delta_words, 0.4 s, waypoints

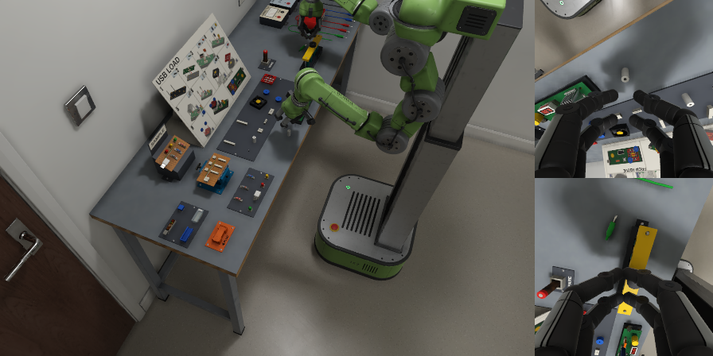R 166 1012 1455, 0 100 0, 99 0 -15, 0, tips 18 -7 146, 18 6 146, -18 6 146, -18 -8 146. L 66 1074 1030, -23 93 30, -79 0 -62, 18, tips 18 19 146, 18 -15 146, -18 -15 145, -18 15 146. Base. Camera 1997, 0 81 58, 100 1 0

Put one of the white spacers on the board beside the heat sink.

R right 0t500503499i500497499m500497498r500504498 L down 12 open 4t500500501i500496502m500496502r500504502 B500500500
